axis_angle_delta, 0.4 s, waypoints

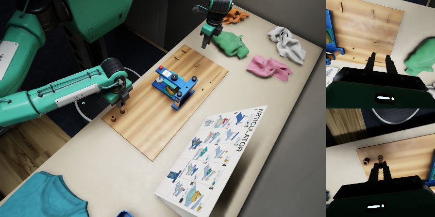R 436 -234 880, 0 0 -100, 0 100 0, 14. L 534 251 951, 0 0 -100, -1 100 0, 31. Base. Camera 805 -487 1612, -26 42 -87, 77 63 7

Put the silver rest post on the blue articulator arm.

right position: 3.2 3.9 5.0; rotation: -0.62 -0.62 -0.48 0.2; gripper: 0.0
left position: 0.0 0.0 0.0; rotation: -0.47 -0.69 0.56 0.5
base: 0.0 0.0 0.0
